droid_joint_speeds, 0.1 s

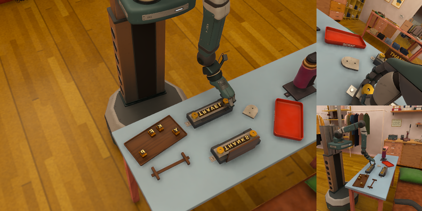R joints -22 62 121 -41 19, 480 201 767, -2 20 -98, 99 13 1, 20, tips 13 27 124, 23 61 124, 6 64 123. Torso joints 712. Camera 1162 -397 1894, -55 22 -80, 38 92 -1

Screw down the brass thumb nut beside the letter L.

[0.02, -0.26, 0.18, 0.10, -0.05, 0.77, -0.003, -0.051, 0.006, 0.000, 0.022, 0.002, -0.001, 0.025, 0.002, 0.000]
